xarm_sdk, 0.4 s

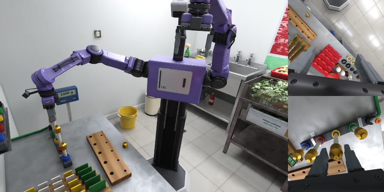R 524 -556 204, -1 0 -100, -75 -66 0, 39. L 459 74 581, 0 0 -100, 0 100 0, 94. Base. Camera 1106 76 704, -87 -23 -44, -28 96 4
right.set_servo_cartesian([523.7, -556.5, 204.0, 179.8, 0.2, -48.5])
right.set_gripper_position(352)
left.set_servo_cartesian([459.4, 73.6, 581.3, 180.0, 0.0, 180.0])
left.set_gripper_position(850)
base.move(0.0, 0.0, 0.0)

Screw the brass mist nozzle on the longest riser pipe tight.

right.set_servo_cartesian([523.8, -556.9, 204.2, 179.8, 0.2, -49.4])
right.set_gripper_position(198)
left.set_servo_cartesian([459.5, 73.4, 581.2, 180.0, 0.0, 180.0])
